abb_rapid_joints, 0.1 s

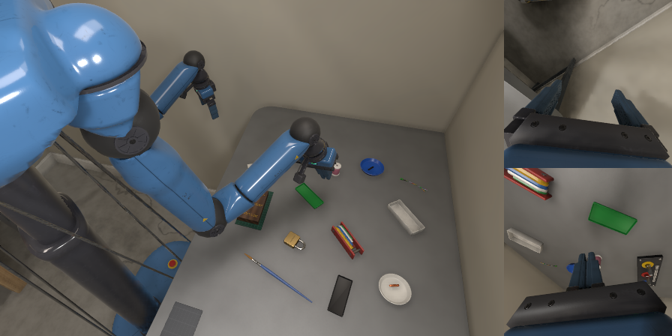R joints 11 8 112 -5 -97 -32, 537 -321 110, 37 -16 -91, -29 92 -27, 5. L joints 5 12 100 0 -105 -19, 526 254 57, 12 1 -99, 24 97 4, 94. Torso joints 728. Base. Camera -10 -620 834, 42 50 -76, 72 -69 -5
T_ROB_R: MoveAbsJ [10.6,7.8,112.1,-4.9,-96.5,-32.1], vmax, fine, tool0;
T_ROB_R: g_MoveTo 4.6;
T_ROB_L: MoveAbsJ [4.8,12.0,99.8,-0.2,-104.9,-18.7], vmax, fine, tool0;
T_ROB_L: g_MoveTo 94.0;
Set_torso [728.3];
Set_base [0.0,0.0,0.0];

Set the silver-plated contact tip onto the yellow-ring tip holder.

T_ROB_R: MoveAbsJ [4.9,6.2,112.5,-2.6,-90.1,-22.1], vmax, fine, tool0;
T_ROB_R: g_MoveTo 0.0;
